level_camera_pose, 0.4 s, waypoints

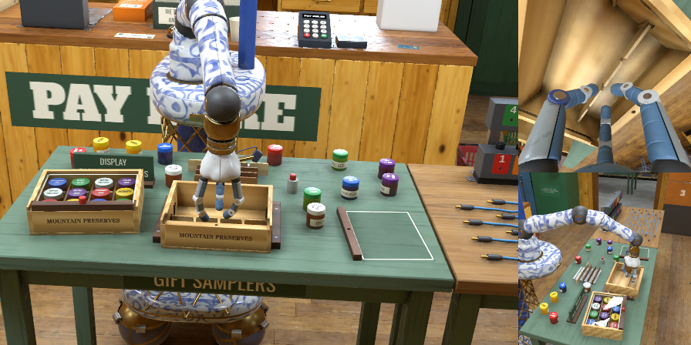R -57 695 1258, -1 100 5, 2 5 -100, 33, tips 0 -19 147, 17 9 147, -29 19 152. Base. Camera 760, 2 43 90, 100 -4 0
R486674564499600505502505400033t500500500i500500500m500500500 B500500500

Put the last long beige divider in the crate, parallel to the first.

R486665576499600504502505400028t500497500i502501500m510492495
